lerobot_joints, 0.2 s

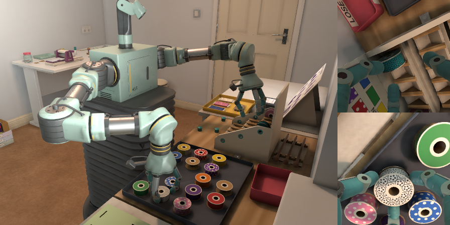R joints 80 61 -83 105 119 -108 -29, 467 -355 36, 0 0 -100, -29 96 0, 50, tips 0 -32 146, 28 17 147, -29 17 147. L joints 99 28 -86 92 110 -95 97, 612 89 191, 38 -16 -91, -92 -9 -37, 52, tips 0 53 147, 21 -12 147, -21 -12 147. Torso joints 229. Base. Camera 862 -910 594, -51 77 -39, 83 55 1
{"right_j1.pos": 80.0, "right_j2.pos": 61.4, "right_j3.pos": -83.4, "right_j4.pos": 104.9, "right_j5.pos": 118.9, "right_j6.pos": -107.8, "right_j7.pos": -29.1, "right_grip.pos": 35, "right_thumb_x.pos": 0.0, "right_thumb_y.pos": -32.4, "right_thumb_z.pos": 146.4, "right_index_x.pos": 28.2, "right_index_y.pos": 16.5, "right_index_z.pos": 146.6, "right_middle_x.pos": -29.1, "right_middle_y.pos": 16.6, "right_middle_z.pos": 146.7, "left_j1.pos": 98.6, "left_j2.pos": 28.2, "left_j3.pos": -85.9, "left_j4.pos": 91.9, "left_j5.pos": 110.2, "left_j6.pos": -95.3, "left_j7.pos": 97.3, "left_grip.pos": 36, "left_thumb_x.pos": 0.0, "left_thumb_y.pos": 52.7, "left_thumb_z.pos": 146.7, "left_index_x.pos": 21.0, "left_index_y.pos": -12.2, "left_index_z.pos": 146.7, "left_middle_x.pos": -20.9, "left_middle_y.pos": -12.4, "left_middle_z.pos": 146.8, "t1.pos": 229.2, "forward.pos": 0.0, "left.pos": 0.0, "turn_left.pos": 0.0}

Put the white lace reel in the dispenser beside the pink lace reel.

{"right_j1.pos": 84.2, "right_j2.pos": 60.4, "right_j3.pos": -83.1, "right_j4.pos": 105.7, "right_j5.pos": 125.1, "right_j6.pos": -110.0, "right_j7.pos": -26.2, "right_grip.pos": 24, "right_thumb_x.pos": 0.0, "right_thumb_y.pos": -21.7, "right_thumb_z.pos": 142.7, "right_index_x.pos": 13.8, "right_index_y.pos": 8.1, "right_index_z.pos": 141.2, "right_middle_x.pos": -14.2, "right_middle_y.pos": 8.2, "right_middle_z.pos": 141.2, "left_j1.pos": 97.8, "left_j2.pos": 32.3, "left_j3.pos": -83.1, "left_j4.pos": 100.8, "left_j5.pos": 109.8, "left_j6.pos": -92.2, "left_j7.pos": 102.6, "left_grip.pos": 36, "left_thumb_x.pos": 0.0, "left_thumb_y.pos": 52.6, "left_thumb_z.pos": 146.7, "left_index_x.pos": 21.1, "left_index_y.pos": -11.8, "left_index_z.pos": 147.3, "left_middle_x.pos": -21.0, "left_middle_y.pos": -12.5, "left_middle_z.pos": 146.7, "t1.pos": 230.9, "forward.pos": 0.0, "left.pos": 0.1, "turn_left.pos": 0.0}
